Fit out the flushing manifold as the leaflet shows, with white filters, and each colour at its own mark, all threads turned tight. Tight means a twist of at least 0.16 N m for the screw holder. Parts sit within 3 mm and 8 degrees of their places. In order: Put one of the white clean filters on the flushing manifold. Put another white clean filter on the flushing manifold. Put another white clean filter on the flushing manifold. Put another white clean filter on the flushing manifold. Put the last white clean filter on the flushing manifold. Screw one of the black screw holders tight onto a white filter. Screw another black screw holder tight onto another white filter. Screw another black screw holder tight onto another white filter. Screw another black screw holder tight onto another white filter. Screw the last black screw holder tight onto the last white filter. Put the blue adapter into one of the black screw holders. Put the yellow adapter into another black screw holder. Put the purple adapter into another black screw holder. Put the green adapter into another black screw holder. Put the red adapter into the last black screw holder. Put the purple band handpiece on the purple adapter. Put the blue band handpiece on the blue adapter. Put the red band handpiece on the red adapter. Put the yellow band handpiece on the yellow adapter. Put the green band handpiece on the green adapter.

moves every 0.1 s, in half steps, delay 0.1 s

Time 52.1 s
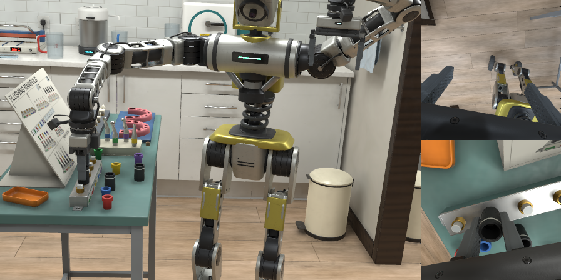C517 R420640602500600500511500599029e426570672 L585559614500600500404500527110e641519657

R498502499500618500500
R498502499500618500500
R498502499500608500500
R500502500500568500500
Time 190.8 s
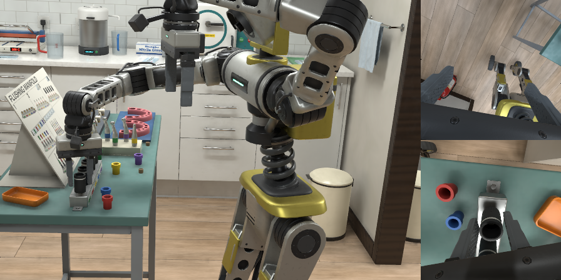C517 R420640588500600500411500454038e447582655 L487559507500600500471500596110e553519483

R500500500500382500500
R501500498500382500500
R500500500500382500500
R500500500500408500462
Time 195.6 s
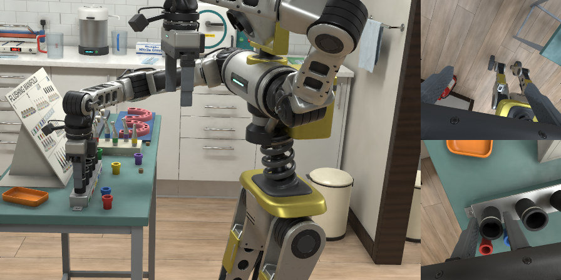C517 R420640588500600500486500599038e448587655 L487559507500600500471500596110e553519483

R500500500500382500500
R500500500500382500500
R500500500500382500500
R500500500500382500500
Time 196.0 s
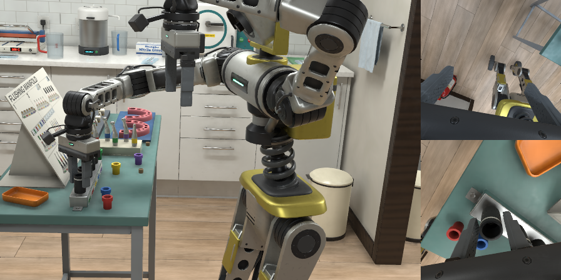C517 R420640588500600500414500551038e447584655 L487559507500600500471500596110e553519483

R500500500500382500500
R500500500500382500500
R500500500500382500500
R500500500500388500462
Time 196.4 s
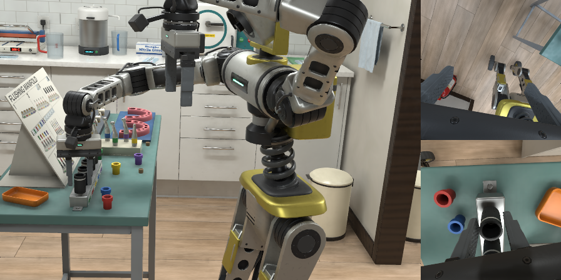C517 R420640588500600500406500466038e447582655 L487559507500600500471500596110e553519483

R500498500500430500500
R500500500
R500500500500496500500
R500500500500508500500
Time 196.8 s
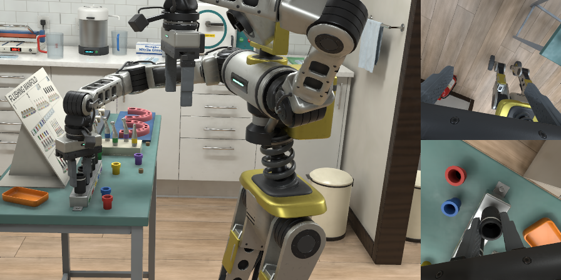C517 R420640588500600500428500430029e447581655 L487559507500600500471500596110e553519483

R500500500500550500500
R500500500500594500500
R500500500500614500500
R500500500498618499500
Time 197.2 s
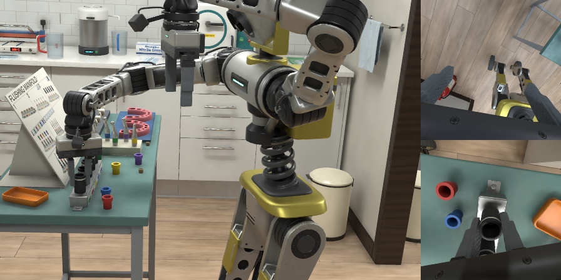C517 R420640588500600500404500470029e447582655 L487559507500600500471500596110e553519483

R500500500498618499500
R500500500500618500500
R500500500500618500500
R500500500500620500500
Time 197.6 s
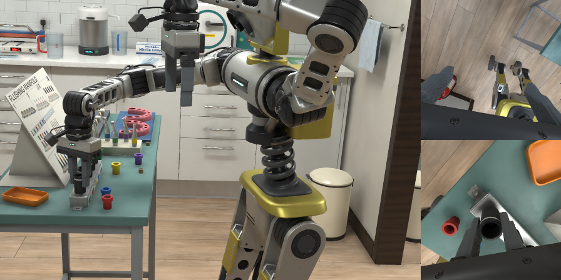C517 R420640588500600500417500555029e447584655 L487559507500600500471500596110e553519483

R500498500500620500500
R500498500500618500500
R500498500500618500500
R500498500500618500500
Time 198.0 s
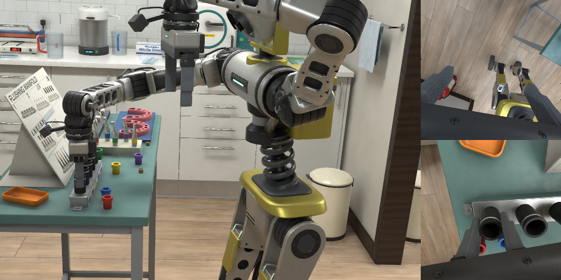C517 R420640588500600500491500600029e448586655 L486559507500600500471500596110e553519483

R500498500500618500500
R500498500500618500500
R500498500500620500500
R501498498500616500500
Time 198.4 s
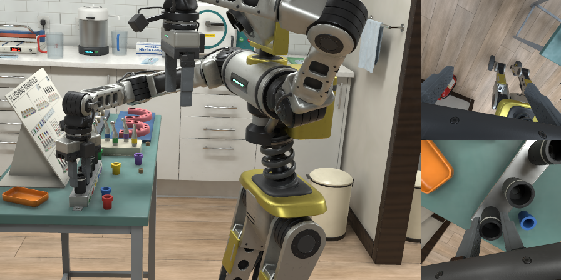C517 R420640588500600500571500570029e449589654 L486559507500600500471500596110e553519483

R501498498500602500500
R500498497500586500500
R501498498500566500500
R500498500500548500500
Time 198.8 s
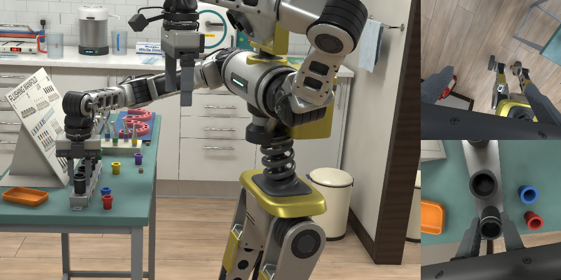C517 R420640588500600500600500508030e450592654 L486559507500600500471500596110e553519483

R500500500500526500500
R500500500500510500500
hold
hold
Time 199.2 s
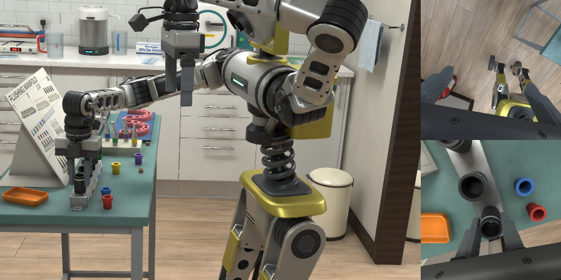C517 R420640588500600500600500492029e450593653 L487559507500600500471500596110e553519483

hold
hold
R500504500
hold
hold
hold
R500504500500500500511
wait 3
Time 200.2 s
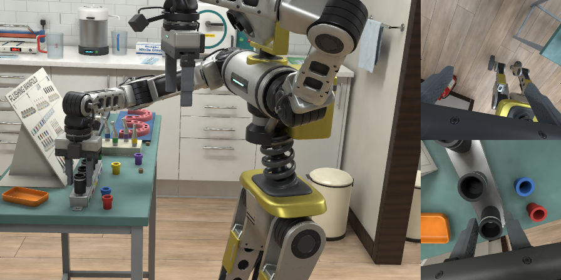C517 R420640588500600500600500492040e450593653 L487559507500600500471500596110e553519483

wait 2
R500476500
R502454501
R507450504500490500500
R515460508500474500500
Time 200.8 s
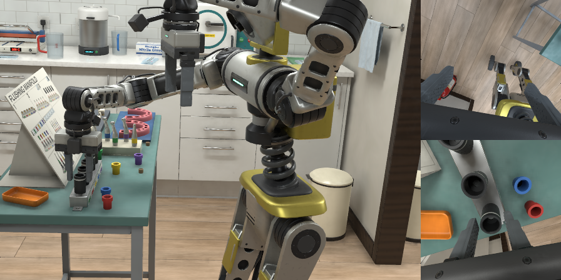C517 R420636588500600500600500492040e449591654 L486559507500600500471500596110e553519483

R528474514500448500500
R542486519500426500500
R550502522500412500500
R551514524501412498500
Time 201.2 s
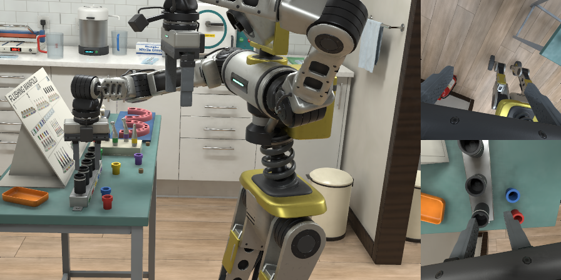C517 R426629591500600500596500528040e449588658 L487559507500600500471500596110e553519483

R542534519501428498500
R529548512500450500500
R515552508500474500500
R505544504
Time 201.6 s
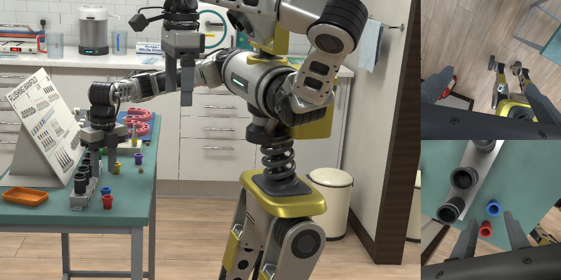C517 R435636595500600500568500573040e451591665 L487559507500600500471500596110e553519483

R500526500
R500508500500500500500
hold
hold
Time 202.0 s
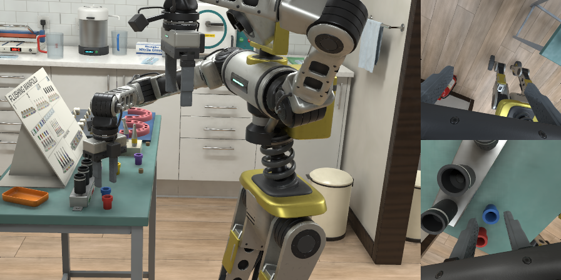C517 R436642595500600500565500576040e452593665 L487559507500600500471500596110e553519483

R498514499
R500526497
R501528498
R500520500
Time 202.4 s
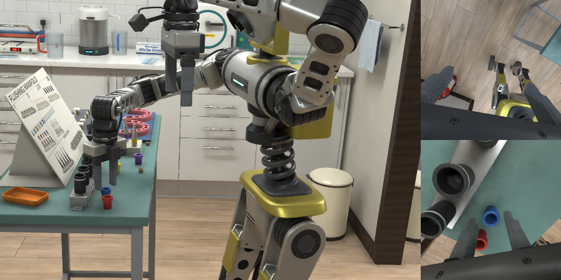C517 R436645595500600500565500576040e453594665 L487559507500600500471500596110e553519483

hold
hold
R500500500500500500460
hold
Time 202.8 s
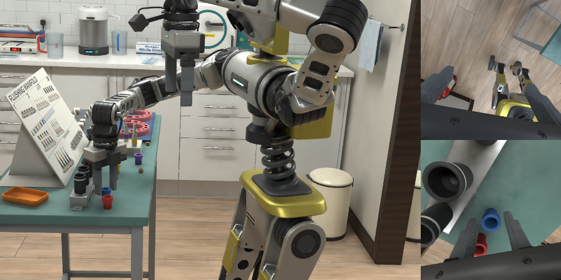C517 R436647595500600500565500576040e453595665 L487559507500600500471500596110e553519483

hold
hold
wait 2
R499474504
R495448512500498500500
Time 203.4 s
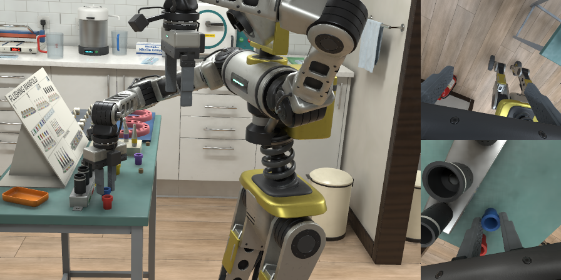C517 R436648595500600500565500576027e453595665 L487559507500600500471500596110e553519483

R485430529500496500500
R473424548500494500500
R465428567501492498500
R460440579501490498500
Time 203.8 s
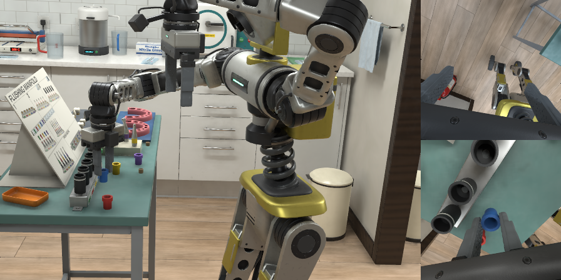C517 R433634601499600500563501577027e452589670 L487559507500600500471500596110e553519483

R454452585500490500500
R453464587500490500500
R456480584500490500500
R462496573500490500500
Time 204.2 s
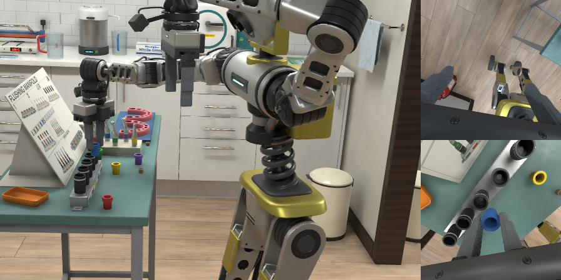C517 R424623619500600500557500582027e456582682 L487559507500600500471500596110e553519483

R476514545
R490524520
R498518506
hold
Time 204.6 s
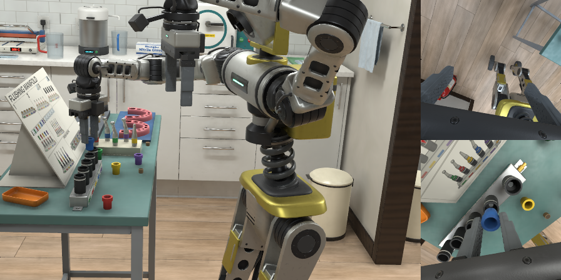C517 R418625630500600500553500585027e459581688 L487559507500600500471500596110e553519483

R501502498500498500500
hold
R500500500
R498500499
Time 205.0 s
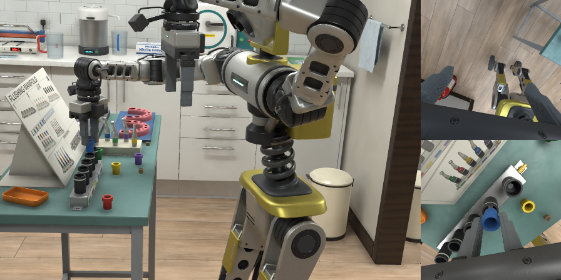C517 R418626630500600500553500585027e460582689 L487559507500600500471500596110e553519483

R498504499
R501510498
R500512500
R500510500
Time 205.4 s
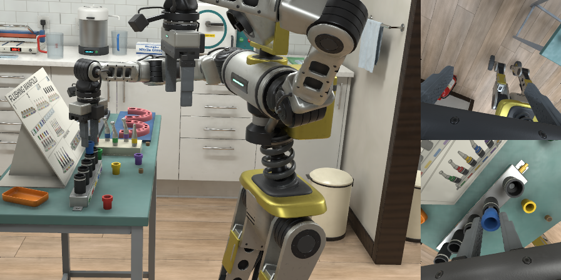C517 R418627630500600500553500585027e460582688 L487559507500600500471500596110e553519483

R500510500
R500512500
hold
R500502500
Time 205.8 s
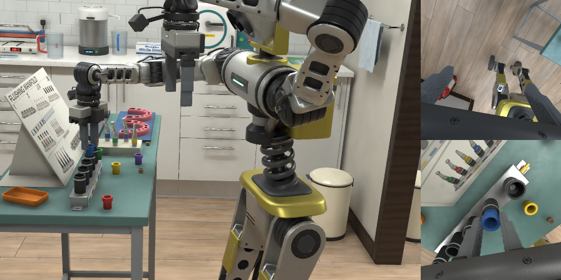C517 R418629630500600500553500585027e460583689 L487559507500600500471500596110e553519483

hold
hold
R500506500
R500514500
R500518500
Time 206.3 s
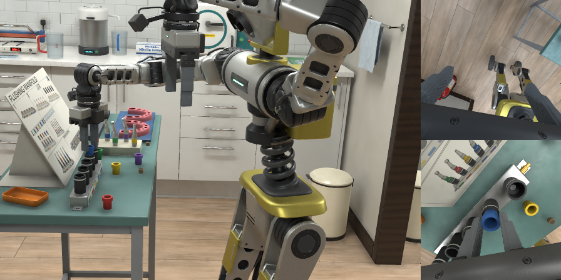C517 R418630630500600500553500585027e460583689 L487559507500600500471500596110e553519483

R500516500
R500512500
R500508500
hold
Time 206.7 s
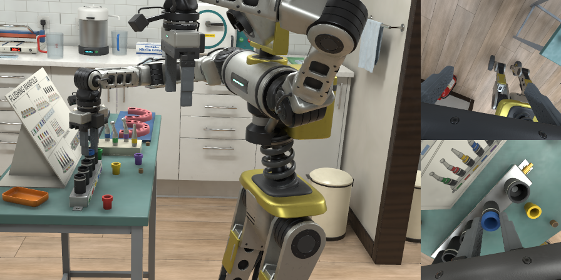C517 R418633630500600500553500585027e460584689 L487559507500600500471500596110e553519483

R500502500500500500512
hold
hold
hold
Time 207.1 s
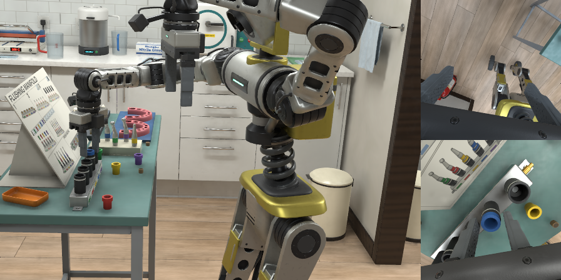C517 R418633630500600500553500585039e460584689 L487559507500600500471500596110e553519483

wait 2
R502482501
R506468505500500500503
R525470520
R546484538
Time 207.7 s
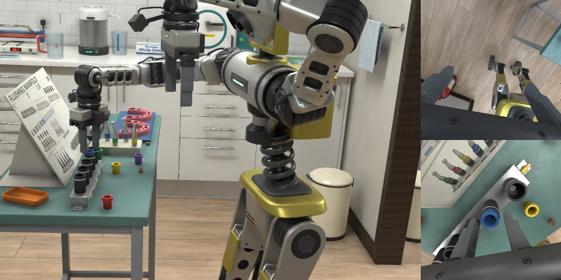C517 R419630631500600500553500585040e460583689 L486559507500600500471500596110e553519483

R560504553
R566524555
R551542542
R531554525
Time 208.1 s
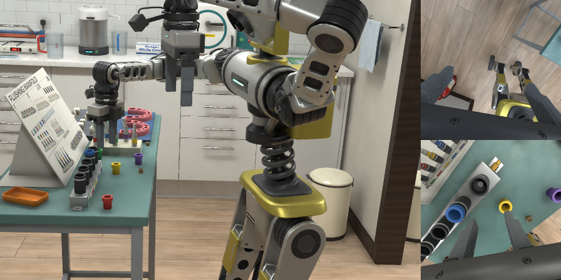C517 R431630641500600500553500585042e470580701 L487559507500600500471500596110e553519483

R514552512
R505542504
R500524500
hold
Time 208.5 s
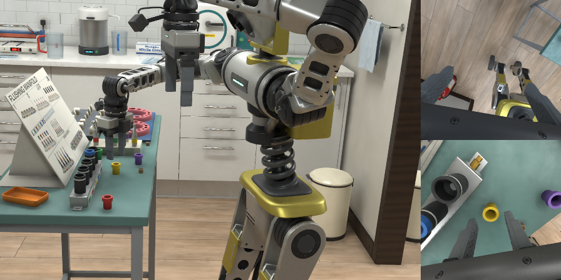C517 R435641644500600500553500585042e475582704 L487559507500600500471500596110e553519483

hold
hold
R500514500
R500528500
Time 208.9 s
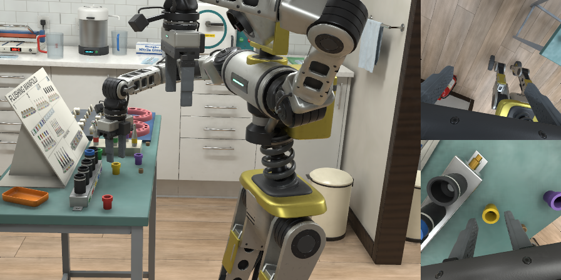C517 R435642644500600500553500585042e475582704 L487559507500600500471500596110e553519483

R500528500
R500518500
R500510500
hold
